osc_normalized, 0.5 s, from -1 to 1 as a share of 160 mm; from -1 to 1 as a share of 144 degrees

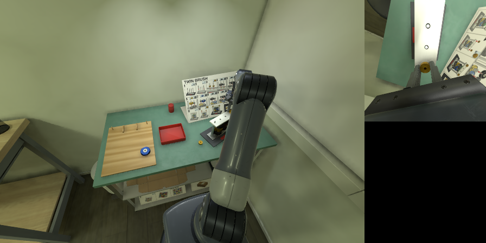R 539 -332 985, 0 0 -100, 76 64 0, 25. Base. Head -16 46. Camera 19 130 1543, 67 -19 -72, -28 -96 0

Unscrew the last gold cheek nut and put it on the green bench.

[0.000, 0.000, 0.000, 0.000, 0.000, 0.002, 0.27, 0.000, 0.000, 0.000, 0.000, 0.000]
